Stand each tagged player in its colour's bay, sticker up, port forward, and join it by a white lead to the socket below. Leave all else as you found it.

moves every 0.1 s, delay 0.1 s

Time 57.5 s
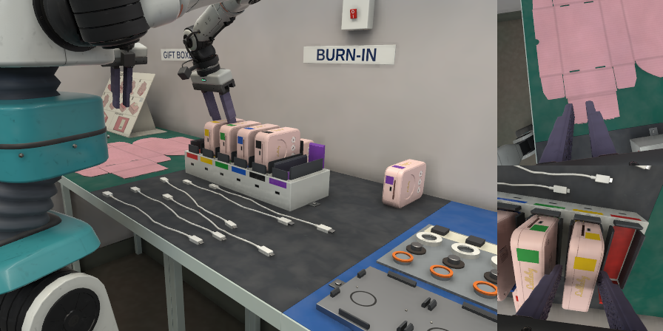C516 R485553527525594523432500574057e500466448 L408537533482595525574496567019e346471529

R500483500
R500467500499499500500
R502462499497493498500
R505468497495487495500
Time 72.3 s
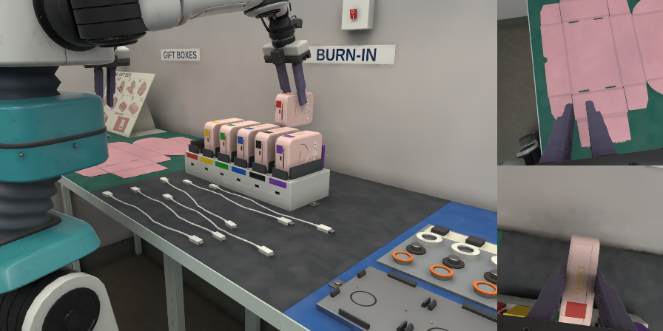C516 R535533535525594523569500428041e506471445 L393538542481595525574497568019e330473527

R454483503
R451492504
R450498504
R449500504e486491508
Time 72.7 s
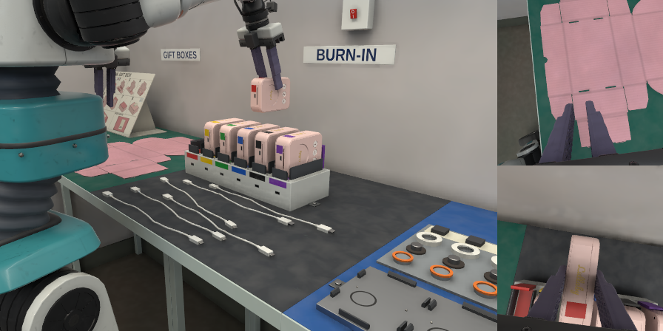C516 R516524536525594523569499428041e503464446 L393538542481595525574497568019e330473527

R449501504500501500500
R449501504
R449505504
R452510503
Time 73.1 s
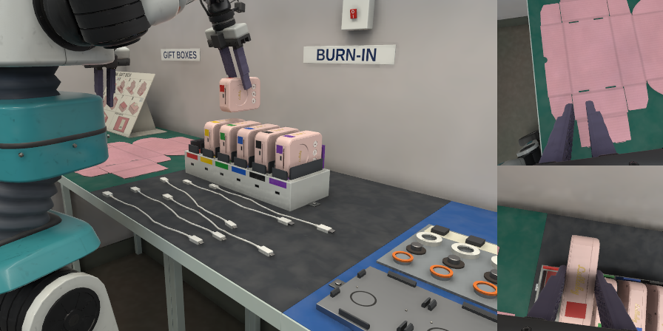C516 R496524538526594523568499427041e495461450 L393538542481595525574496568019e330473527

R460523503500500501500
R470535503
R483538501
R493533500
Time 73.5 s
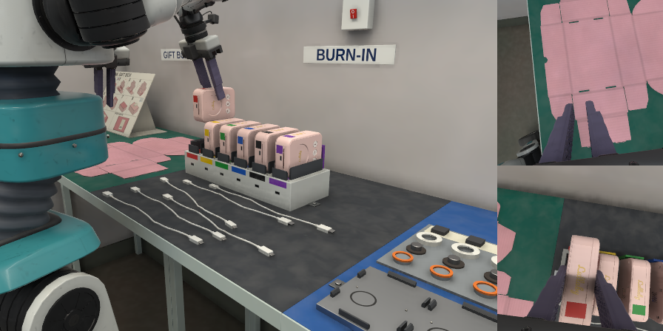C516 R476534540525594523568499427041e488465456 L393538542481595525574496568019e330473527

R499519500
R500506500
hold
hold
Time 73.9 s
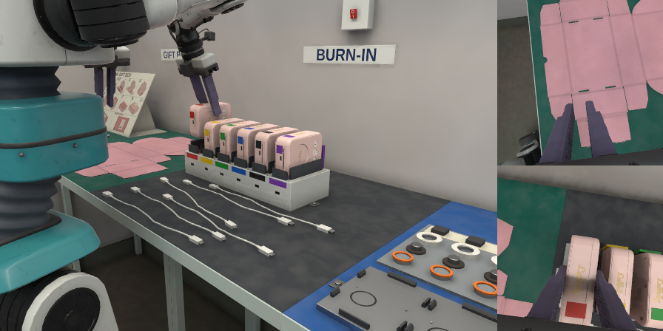C516 R474543540525594523568500427041e488469457 L393538542481595525574496568019e330473527

R500507499
R500514499500501500500
R500519499
R500518499
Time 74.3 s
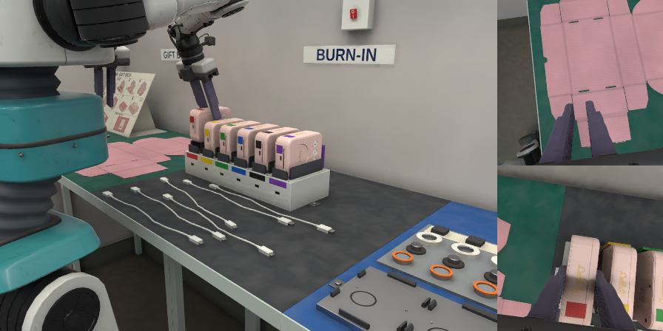C516 R474548540525594523568500426041e488471457 L393538542481595525574496568019e330473527

R499515500
R500511500500500500515
R500506500
hold
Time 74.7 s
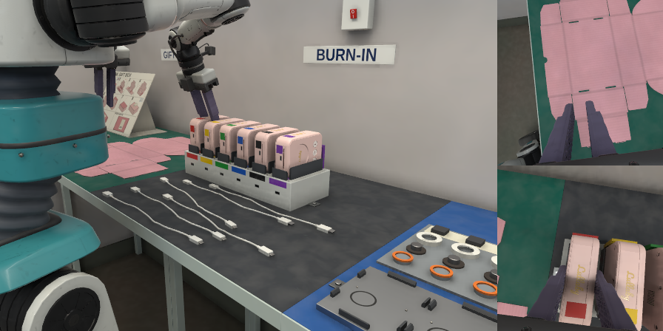C516 R474554540525594523567500426042e488474458 L393538542481595525574496568019e330473527

hold
hold
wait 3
R500484500
R501468499500501500466
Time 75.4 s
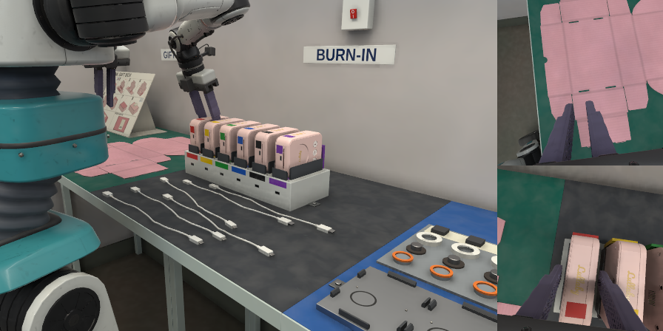C516 R474554540525594523567500426057e488474458 L393538542481595525574496568019e330473527

R504462493500506501500
R508466484500511501500 L502501499
R514479470500514501500e519478482 L512508494
R521494458500515502500 L524515488
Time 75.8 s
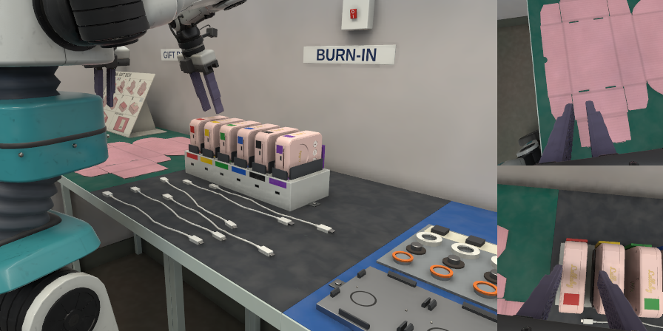C516 R476539536526594521561501421046e490466455 L393538542482595525574496568019e331473527

R524501453500516502500 L534520483
R525503452500516502500 L539522480
R523503451500516502500 L540524479
R523502451500516502500 L540524479
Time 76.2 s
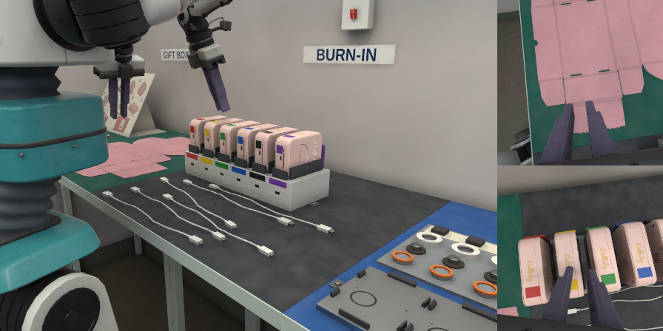C516 R485538517528595516541503409023e504460443 L407546535481595525573497568019e345476529

R524502451499516502500 L540524479
R524502451499516503500 L540524479e544509495
R523502452500516502500e522496461 L540524479
R523502452500516502500e519498461 L540524479
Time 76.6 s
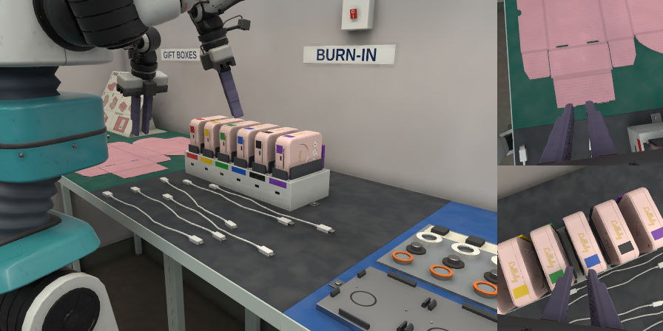C516 R495539496528596510518505402023e516459427 L424557526481595525573497568019e365481529

R523502452499516502500e518502460 L540524479
R523502451499516502500e516503457 L540524479
R523502452500516502500 L540524479
R522503452500516502500 L539523480
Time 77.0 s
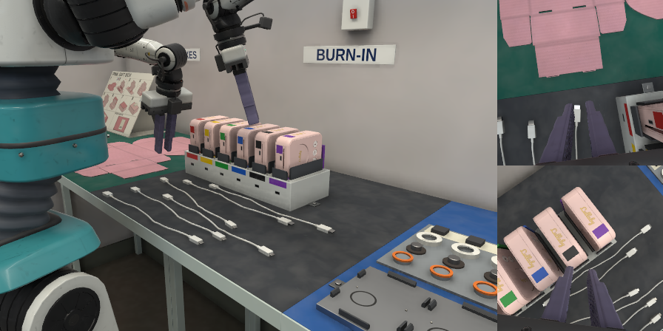C516 R505539474527596504494506400023e524459408 L442568517481595525573497568019e385488522

R521507454499517502500 L535521482
R520512457499517502500 L529518485
R518519463500517502500 L517510492
R514526469500518502500
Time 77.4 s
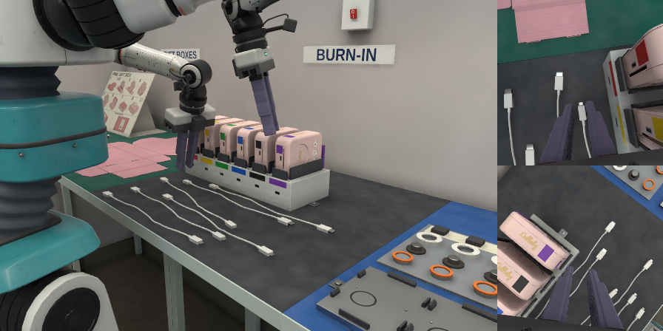C516 R514542454523597498469506405023e529465388 L457577509481595525573497568019e400494512

R510534476500518502500 L500500500
R507541483500518502500
R504547490500517502500
R502549495500516502500
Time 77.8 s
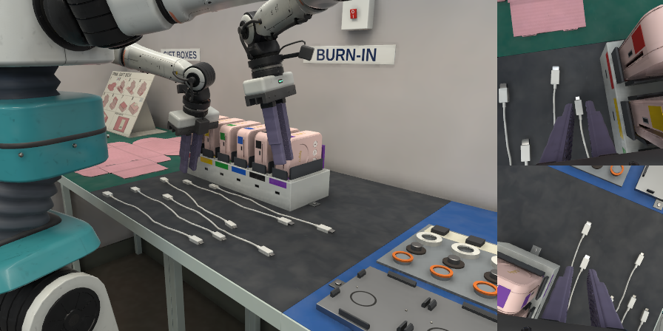C516 R519554444519598494447505415023e530474379 L458578508481595525574497568019e401495511

R500545498500514501500e503517512
R499537500501511501500e502520509
R499521500501506501500
R500506500501502500500
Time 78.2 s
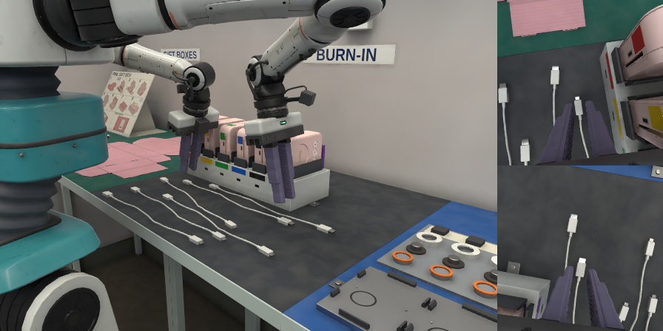C516 R519577442514598489428503431023e531481383 L458578508482595525574496568019e401495511

hold
hold
R500508500 L499509500
R499516501 L498517499
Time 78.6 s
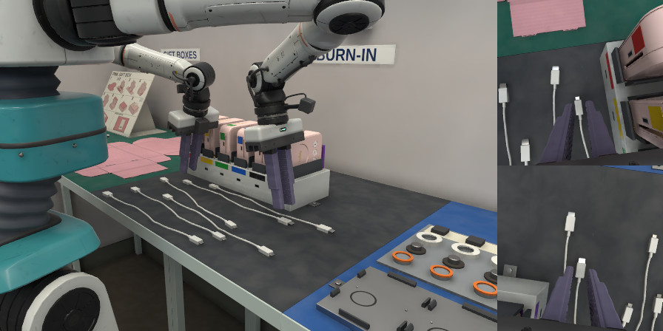C516 R519578442514598490427504432023e531482383 L458578508481595525574496568019e401495511

R499518501 L499519499
R500516500 L500516501
R500511499 L500511500
R500506500 L500506500
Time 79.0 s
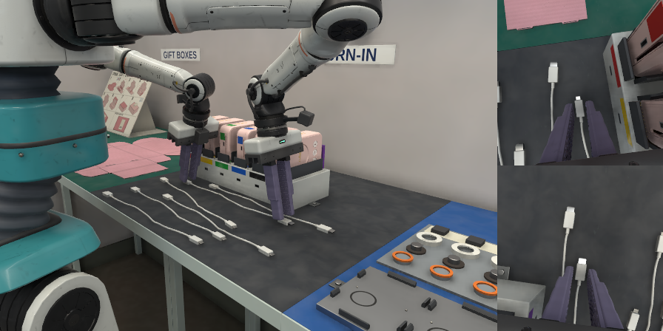C516 R519585442514598489427503432023e531484386 L458585508481595525574497568019e401499510

L500503500
R500501500
R500500500500500500478 L499501500499500500481
hold
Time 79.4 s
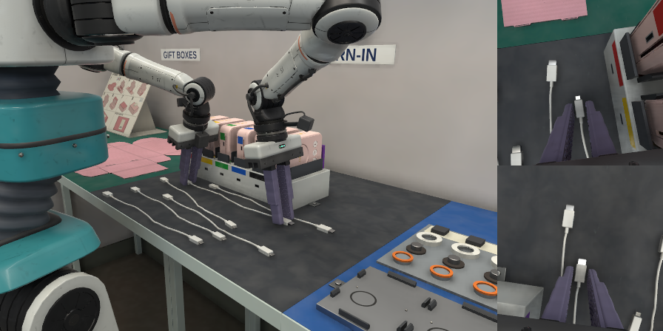C516 R519587442514598490427504432023e531485386 L458587508481595525574496568019e401500510

hold
hold
hold
hold
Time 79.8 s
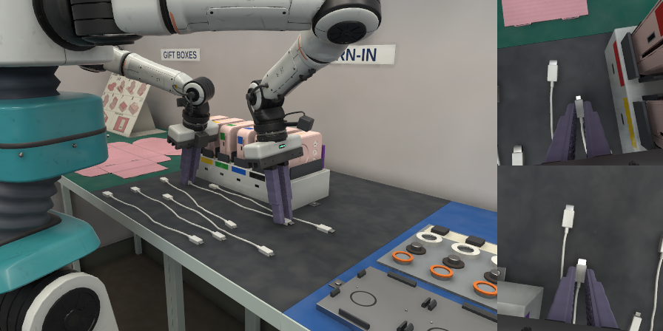C516 R519587442514598490427504432015e531485386 L457587507481595524574497568012e401500510

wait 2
R499489499500498500500 L502485501501502497500
R498479498500496500500 L502470502501504494500
R494478496500492500500 L501465502501507490500
R489484495499488500500 L499471503501509487500
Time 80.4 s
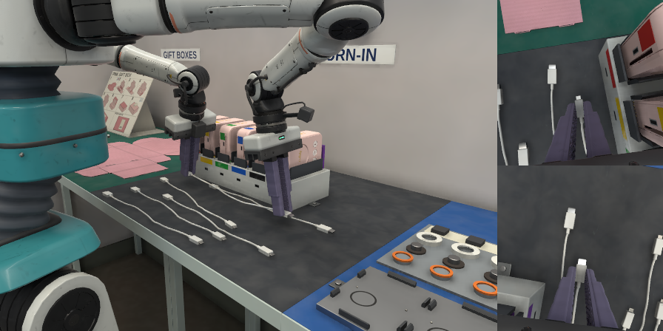C516 R518581441515598491430504429015e531484384 L458578508489596526576491564012e398496513

R485490502499486500500 L497482505501510486500
R481495511500486500500 L496493506501510486500
R477497521500485500500 L495497506501510485500
R474499527500485500500e500493538 L495497505501510485500
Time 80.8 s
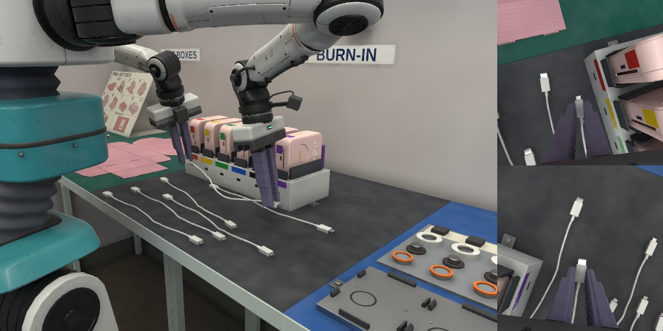C516 R512577442516598493444504417015e531482384 L457572510511595528581475553012e384490523

R472499529500485501500 L494497505501510485500
R473499530500485501500 L494497505500511486500
R473499530500485500500 L494496504500511486500
R473500530500486500500 L494496504501510485500
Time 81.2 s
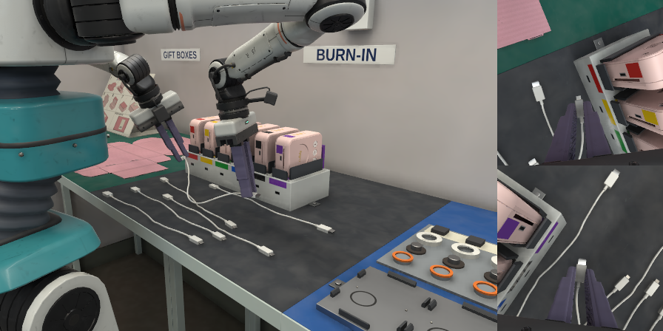C516 R499577457518598497467503406015e530480402 L454570512539589524580454538012e365491528

R472500530501486501500 L494496504500510485500
R473499530501485501500 L494495505500510485500
R473499530500485500500 L494494505500510485500
R473499530500485500500e483497535 L493495504500511485500
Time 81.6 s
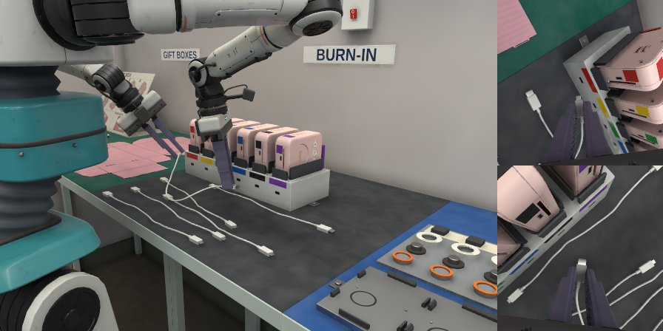C516 R487576470517598501489503401015e525481418 L452568514561577517573436526012e345494529

R473499530501485500500 L493495504499511485500
R473499530501486500500 L494494504499511485500
R472499529500486501500 L494494504499511486500
R473499530500485501500 L494495503499511486500e476503491
